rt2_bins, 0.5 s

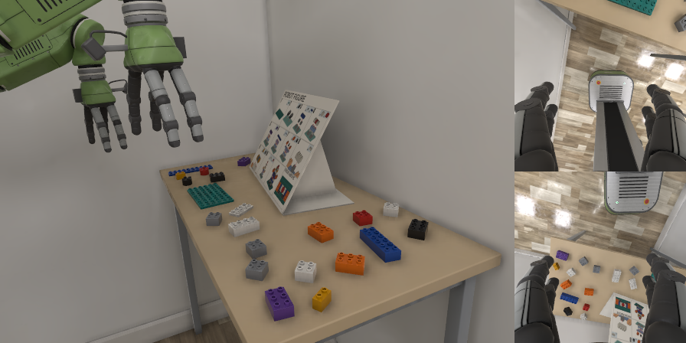R 363 -279 273, 0 0 -100, 0 100 0, 126, tips 18 -74 147, 18 74 147, -18 74 147, -18 -74 147. L 370 116 202, 0 0 -100, 0 -100 0, 126, tips 18 74 147, 18 -74 147, -18 -74 147, -18 74 147. Base. Camera 158 -784 363, 57 76 -31, 78 -62 -8

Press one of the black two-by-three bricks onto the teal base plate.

0 129 128 128 128 128 128 0 128 128 128 128 128 128 128 128 128 128 128 128 129 128 128 128 128 128 0 128 128 128 128 128 128 128 128 128 128 128 128 229 145 102
